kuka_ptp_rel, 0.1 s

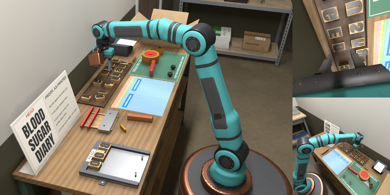R joints 41 20 84 0 76 -108, 656 -519 67, 0 1 -100, -92 40 0, 55. Camera 662 1046 942, -13 -81 -57, -99 14 2

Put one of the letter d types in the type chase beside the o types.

PTP_REL {A1 0.07, A2 0.10, A3 0.01, A4 0.00, A5 -0.12, A6 -0.07}
